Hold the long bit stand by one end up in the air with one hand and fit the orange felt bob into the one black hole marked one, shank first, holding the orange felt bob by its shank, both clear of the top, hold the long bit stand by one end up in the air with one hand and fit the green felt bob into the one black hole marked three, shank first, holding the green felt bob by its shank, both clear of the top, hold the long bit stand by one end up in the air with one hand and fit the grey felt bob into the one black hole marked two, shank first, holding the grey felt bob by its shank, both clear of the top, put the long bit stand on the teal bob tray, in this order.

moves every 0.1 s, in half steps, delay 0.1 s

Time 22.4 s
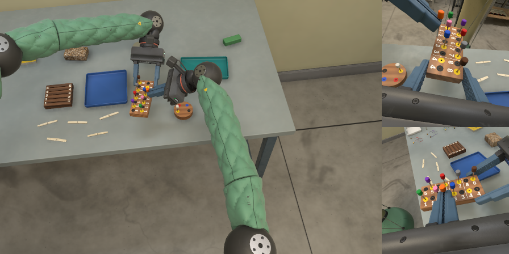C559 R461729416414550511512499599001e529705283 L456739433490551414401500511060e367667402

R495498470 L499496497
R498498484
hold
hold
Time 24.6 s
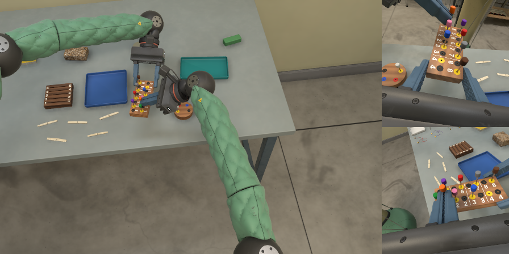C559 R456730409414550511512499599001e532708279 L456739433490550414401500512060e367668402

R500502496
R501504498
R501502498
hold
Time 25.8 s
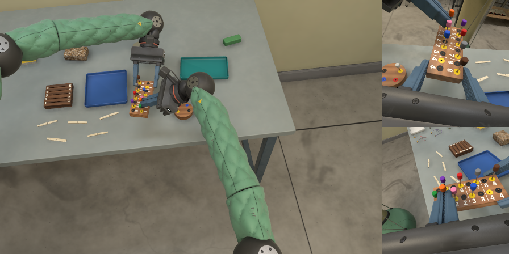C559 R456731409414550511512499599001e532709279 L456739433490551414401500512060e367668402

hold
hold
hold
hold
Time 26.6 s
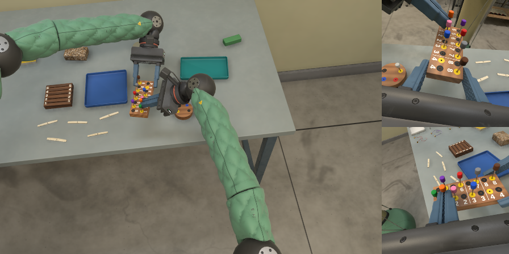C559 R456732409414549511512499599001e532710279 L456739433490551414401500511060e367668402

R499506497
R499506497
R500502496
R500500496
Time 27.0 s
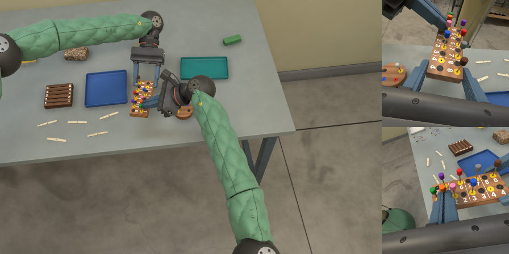C559 R456734409414549511512499599001e532711279 L456739433490551414401500512060e367668402

hold
hold
hold
R499496497500500500510
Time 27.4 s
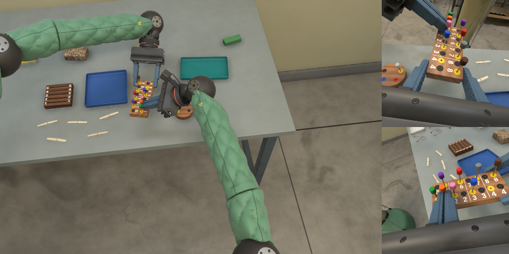C559 R456735409414549511512499599001e532711279 L456739433490551414401500512060e367668402

R499496497500500500507
hold
hold
R504494495
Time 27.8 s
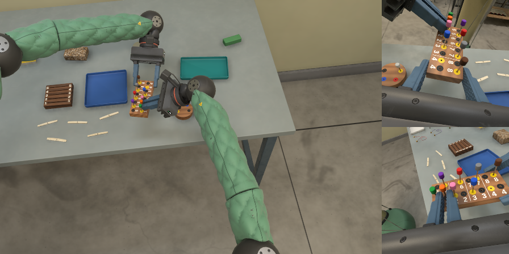C559 R456735409414549511512499599006e531711279 L456739433490550414401500512060e367668402

R511490494
R517486490
R519484484
R515486478501500498500
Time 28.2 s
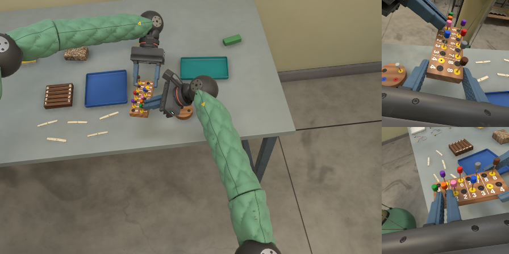C559 R458733408414549511512499599006e533711278 L456739433490550414401500512060e367668402

R507490477
R499494480501500498500
R496496488
hold
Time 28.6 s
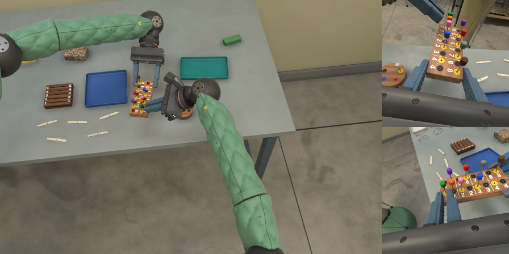C559 R459732405414550511512498599006e536710275 L456739433490551414401500512060e367668402

hold
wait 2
R494500498
R487504499
R485506500
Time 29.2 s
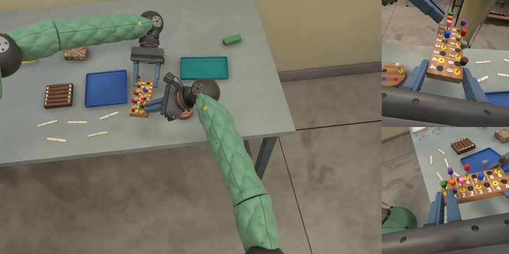C559 R458732405414550511512498599006e536710275 L456739433490551414401500512060e367668402

R485506500
R487504499
R488502497
R493500497
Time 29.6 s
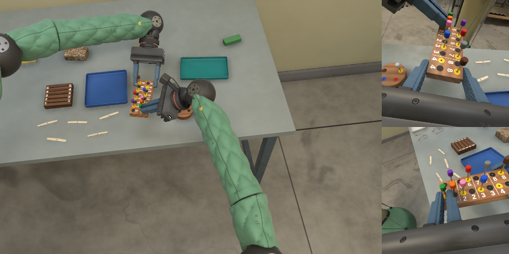C559 R456734405414550511512499599006e535711276 L456739433490550414401500512060e367668402

hold
hold
hold
R501496498500500500497
hold
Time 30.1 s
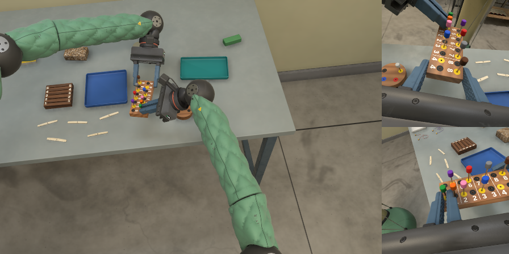C559 R455735405414550511512498599006e534712276 L456739433490551414401500512060e367668402

hold
hold
hold
R500490496500500500497
R500482496
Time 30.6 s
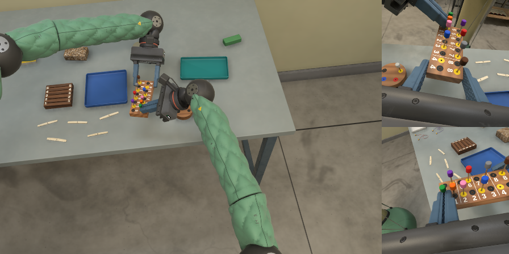C559 R455734406414550511512499599001e534711276 L456739433490550414401500512060e367668402

R500474496
R502474496502500501505
R509476495e493490512
R519480497
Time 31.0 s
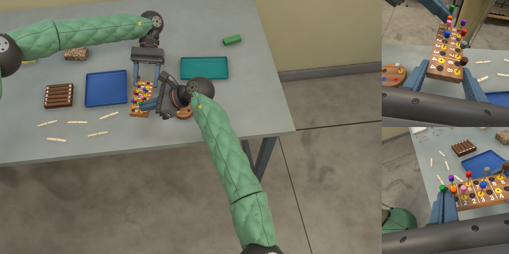C559 R455731405414550511512499599001e535710276 L456739433490550414401500512060e367668402

R524486514
R520498534
R513500553
R507498561
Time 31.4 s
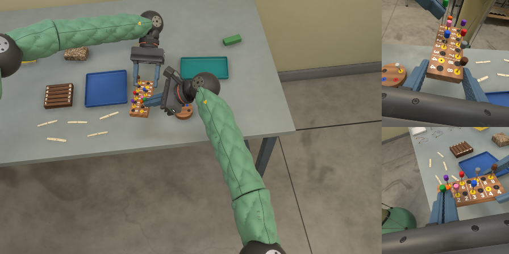C559 R459729409414550511512498599001e534707278 L456739433490551414401500512060e367668402

R504498560
R504496554
R506496539
R503496523
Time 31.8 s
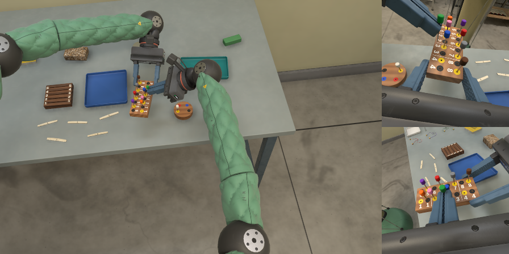C559 R461729422414550511512498599001e523705288 L456739433490550414401500512060e367668402

R503498510
hold
hold
hold
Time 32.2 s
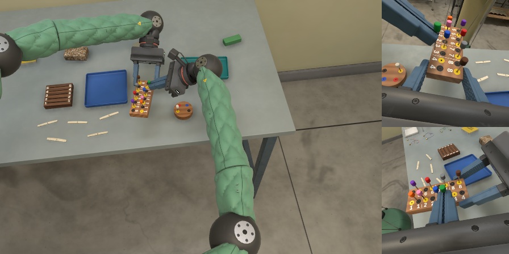C559 R461729425414550511512498599001e519704291 L456739433490551414401500512060e367667402

R493498497
R486500498501500498500
R481500499
R483498499
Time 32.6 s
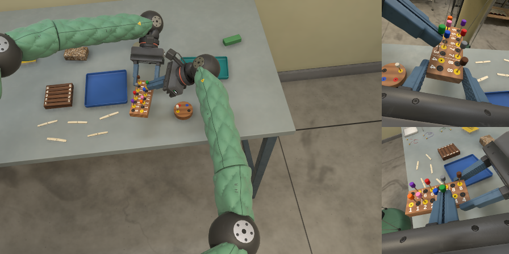C559 R460730426414550511512498599001e519704292 L456739433490550414401500512060e367668402

R490498498
hold
hold
hold
hold
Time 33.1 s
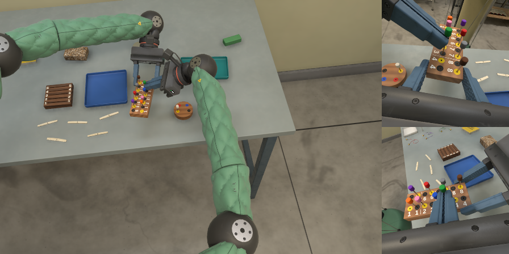C559 R458730426414550511512498599001e518704292 L456739433490550414401500512060e367668402

R500500496
R500502496
R500502496
hold
R499498497
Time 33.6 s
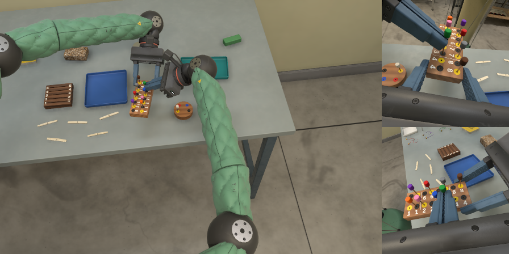C559 R458731426414550511512498599001e518704292 L456739433490551414401500512060e367668402

R499498497
hold
hold
hold
R500496496
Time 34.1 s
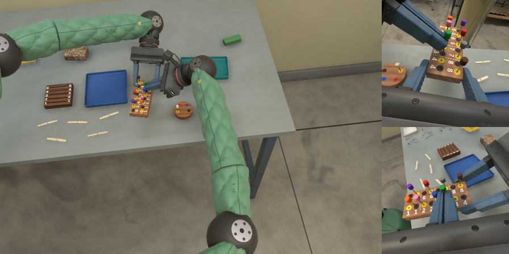C559 R457731426414550511512498599001e518705292 L456739433490550414401500512060e367668402

hold
R500498496
hold
R502496496
R502496496
hold
R499496497
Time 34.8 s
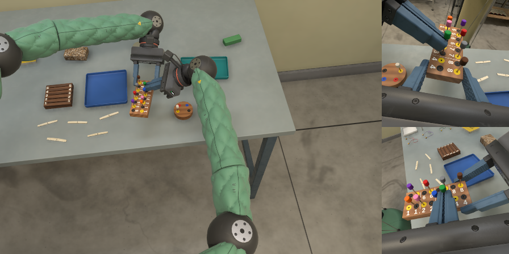C559 R458732426414550511512498599001e518705292 L456739433490550414401500511060e367668402

R499496497
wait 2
R500498496
R500500496498500499500
R500504496
R499504497
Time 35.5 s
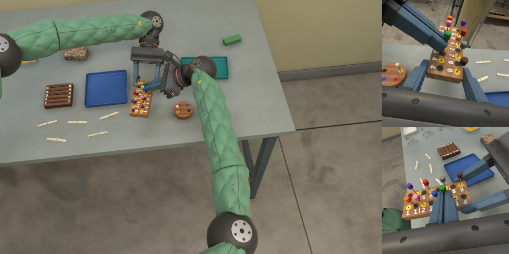C559 R458732426414551511512499599001e518705292 L456739433490551414401500512060e367668402

R499506497
R500504496
R500502496
hold
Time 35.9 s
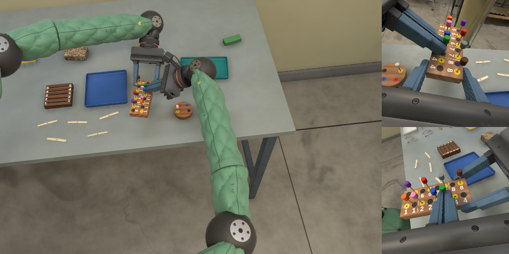C559 R457734426414551511512499599001e517706292 L456739433490551414401500512060e367668402

R500498496
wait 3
R499496497500500500510
R499496497500500500507
hold
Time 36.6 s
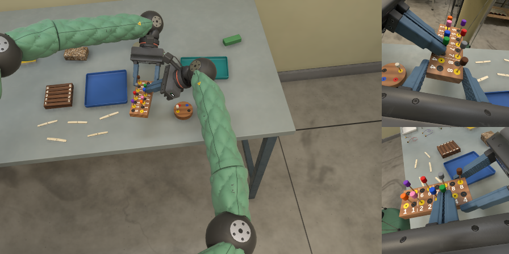C559 R457734426414551511512499599001e517706292 L456739433490551414401500512060e367668402

R500496496
R506492496
R513488495
R519478495502502501505
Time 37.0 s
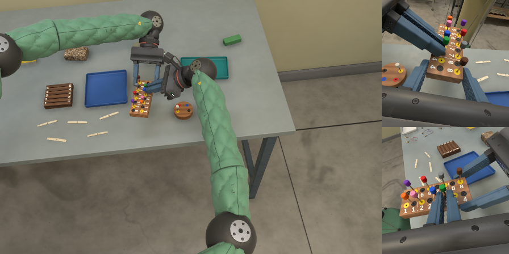C559 R458734426414551511512499599006e517706292 L456739433490550414401500512060e367668402

R519468495502504501500 L497496497498496499500
R512456496502512501500 L495494496498490499500
R498448499500522500500 L491494496500482500500
R487454499500530500500 L488494497500474500500e482508501
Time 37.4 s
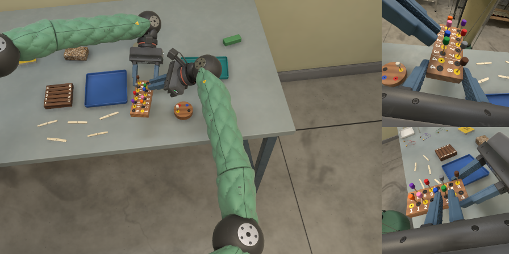C559 R461727426415550516518498598011e521704290 L455739433494550414400501507060e365668403

R479472498500534500500e526496478 L484494498500468500500e469508502
R477488497501538503500e527502476 L484494496500466500500
R477494497501538503500 L484496496498466499500
R477498493501540503500 L484496496498464499500
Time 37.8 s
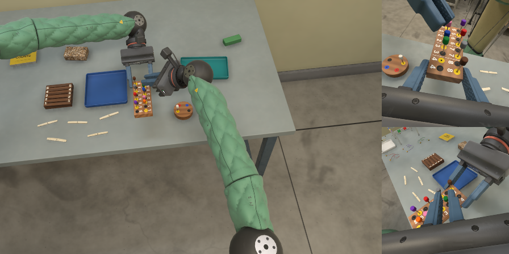C559 R457723426421550534539498592011e530701283 L453739432511550414401500487060e353665403

R478498491500540500500 L483498493500464500500
R479496489500538500500 L484494491500464500500e438528498
R479494487500540500500 L484494491498464499500e437532496
R483496484500536500500 L485496494498468499500
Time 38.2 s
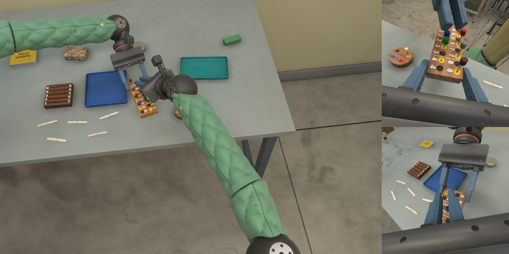C559 R452723425435549558566499575011e538694277 L449739431535550421409500459060e336666402

R485492485500530500500 L490494492500472500500
R486496486499528502500e486386514 L492494492500476500500
R489496485500524500500e472382521 L490496492500480500500
R488496482500520500500e471410518 L492496492500482500500
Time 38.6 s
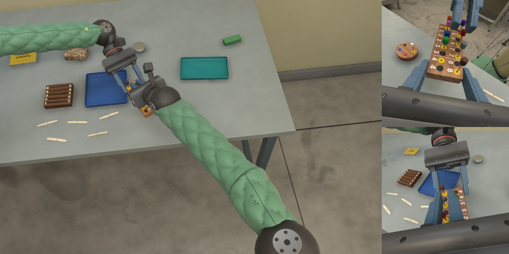C559 R449723423449549571581499559011e540670276 L447739430550550429418500442060e322667400

R490502483497516501500e479464515 L494498493500484500500
R496500488499516502500e494514508 L496496494498486499500
R498500488500518500500e505548504 L496496494498486499500
R493498484500522500500e511578500 L495494491500482500500
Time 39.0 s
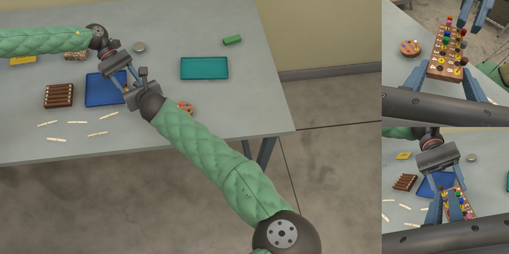C559 R448723421456549575586500550011e538658276 L446739430557550434424500434060e315667399

R489496478500530500500 L492494488501474498500
R489500474500536500500 L487496484501468498500
R491498475500540500500e493608506 L486494486498464499500
R498508478500536500500e485590511 L490494487498468499500
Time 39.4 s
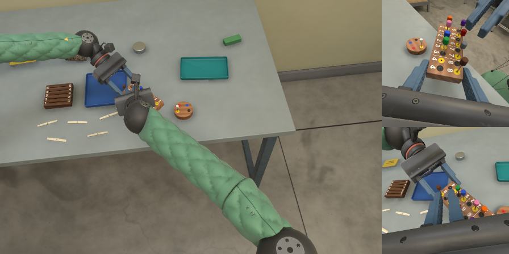C559 R447723417475550583596500528011e541678275 L444739428570550448440501420060e304668395

R502530484502530501500e482572512 L494496489500474500500
R505542489502522501500 L497498490500482500500
R502536494500514500500 L499496493500488500500
R500522496500508500500
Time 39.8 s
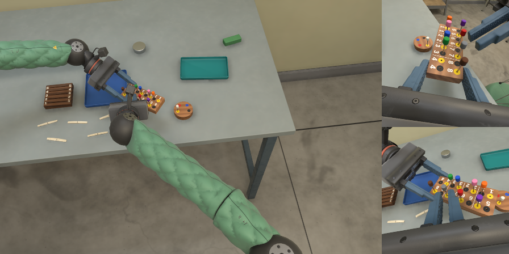C559 R447730414492549587600500509011e540693275 L443739426577549460454500411060e295668392

L498494495
hold
hold
hold
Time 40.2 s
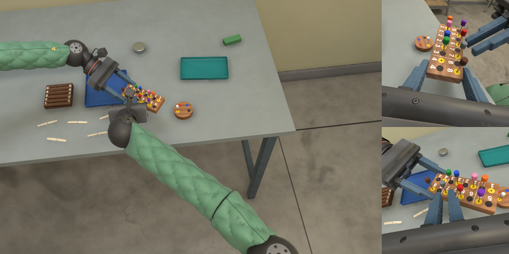C559 R447732414494549587600500507011e538696276 L443739426578549462456500410060e294668391

hold
hold
R503498497 L502496496
hold
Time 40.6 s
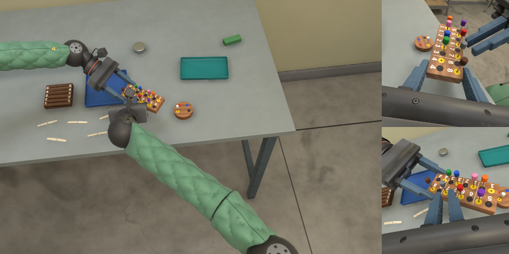C559 R447732414494549587600500507011e538696276 L443739426578549462456500410060e294668391

L502496496
hold
hold
R500498504498502499500
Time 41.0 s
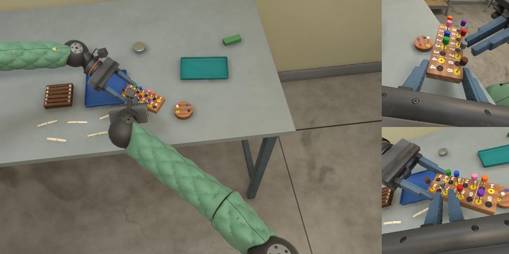C559 R447732414494549587600500507011e539696276 L443739426578549461456500410060e294668391

R499502513
R497504514
R498506510498500499500
R499502508
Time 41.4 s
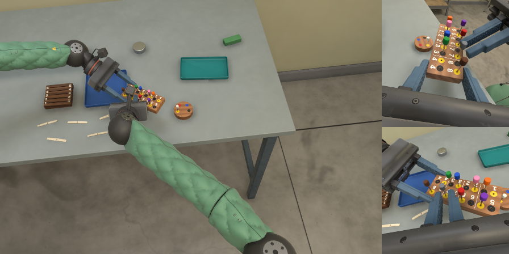C559 R447733417495550586600500506011e537696277 L443739426578549461456500410060e294668391

R499502508
hold
hold
hold
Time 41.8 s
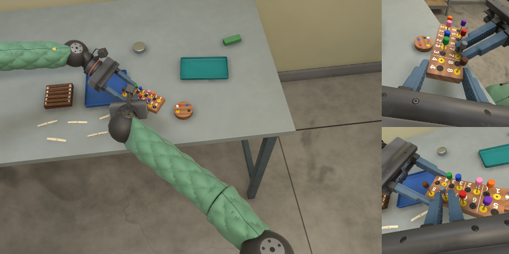C559 R447734419495551586600500506011e536697279 L443739426578549461456500410060e294668391

hold
hold
R499496497e492498508
Re492498508
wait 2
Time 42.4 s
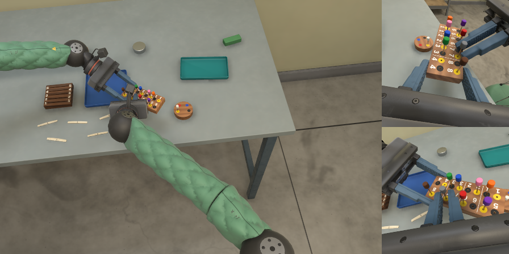C559 R447734419495551586600500506011e536696279 L443739426578549461456500410060e294668391

R500496496
R500496496500500500497
hold
R501498498500500500497
hold
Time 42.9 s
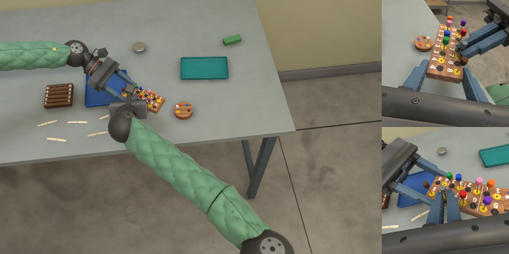C559 R447734418495551586600500506001e536696279 L443739426578549461456500410060e294668391

R499498497500500500497
hold
hold
R502490496500500500505
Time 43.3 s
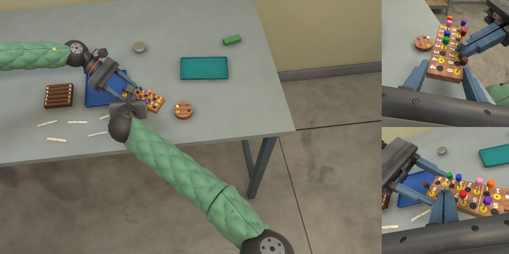C559 R447734419495551586600500506001e536696279 L443739426578550462456500410060e294668391

R502480496
R500472496502500501490
R499470497
R499468497500498500500e494480510
